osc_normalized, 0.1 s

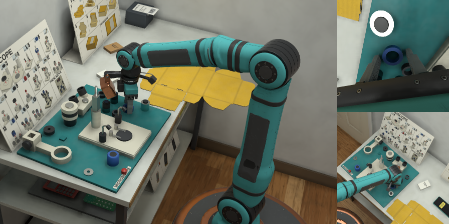R 547 -224 31, 0 0 -100, -38 93 0, 57. Camera 249 1182 1158, 8 -78 -62, -98 -18 10

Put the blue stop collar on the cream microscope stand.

[0.000, 0.000, 0.000, 0.000, 0.000, 0.000, 0.70]
